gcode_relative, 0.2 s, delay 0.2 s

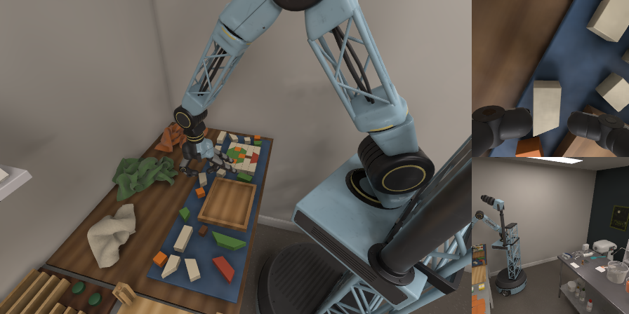R 562 283 56, -3 -6 -100, -47 -88 7, 31, tips 0 -28 158, 30 125 157, 0 26 161, -30 125 157. Camera 16 605 687, 56 -51 -65, -66 -75 3

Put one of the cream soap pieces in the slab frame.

G91 G1 X-0.4 Y1.2 Z-6.2 A0.0 B0.0 C0.0 S31.3
